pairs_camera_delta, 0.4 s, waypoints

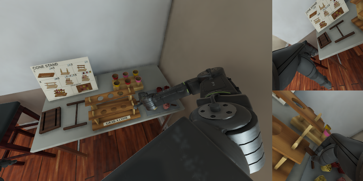R 31 74 757, -4 51 86, -23 -84 49, 0, tips 13 30 104, 13 47 106, 5 38 53, -8 36 47, -19 35 43. L -472 322 398, 0 62 78, 57 65 -51, 81, tips 13 10 103, 18 -89 104, 3 -89 105, -11 -90 102, -24 -88 86. Base. Head -34 52. Camera 775, 0 -62 -78

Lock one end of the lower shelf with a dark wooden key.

R: position x=-7 y=+2 z=-1 rotation rx=+17.1 ry=+1.6 rz=+3.2 grip=-1 thumb thumb_x=+1 thumb_y=+12 thumb_z=-4 index index_x=+2 index_y=-13 index_z=-5 middle middle_x=+0 middle_y=-1 middle_z=+0 ring ring_x=+0 ring_y=-1 ring_z=+0 little little_x=+0 little_y=+0 little_z=+0 | L: position x=+0 y=+0 z=+0 | head pan=+0.2 tilt=+0.0
